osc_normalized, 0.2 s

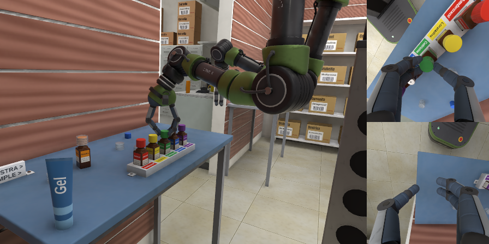R 477 -182 945, -3 6 -100, -42 90 7, 34, tips 0 -26 145, 12 25 147, -12 25 147. L 418 228 885, -5 -5 -100, 64 76 -7, 17, tips 0 17 144, 12 -18 146, -12 -15 145. Base. Camera -155 765 1091, 66 -72 -22, -73 -68 4

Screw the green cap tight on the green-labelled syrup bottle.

[0.000, 0.000, 0.000, 0.000, 0.000, 0.000, 0.46, 0.000, 0.000, 0.000, 0.000, 0.000, 0.000, 0.000, 0.000, 0.000, 0.003, -0.001, -0.001, 0.009, -0.004, -0.474, 0.97, 0.000, 0.035, 0.016, 0.000, -0.039, 0.015, 0.000, -0.028, 0.011, 0.000, 0.000, 0.000]
